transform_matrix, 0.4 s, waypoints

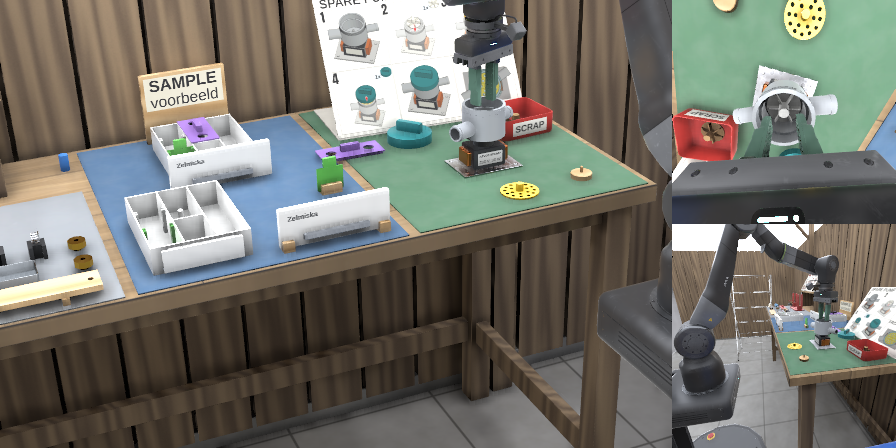R 592 116 140, 0 0 -100, -33 94 0, 30. Base. Camera -1159 1039 850, 85 -30 -44, -35 -93 -5
matrix: -0.943 -0.332 -0.003 0.592 -0.332 0.943 -0.003 0.116 0.004 -0.001 -1.000 0.140; gripper: 0.030
base: 0.000 0.000 0.000

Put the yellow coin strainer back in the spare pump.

matrix: -0.939 -0.344 -0.005 0.562 -0.344 0.939 -0.003 0.116 0.006 -0.001 -1.000 0.161
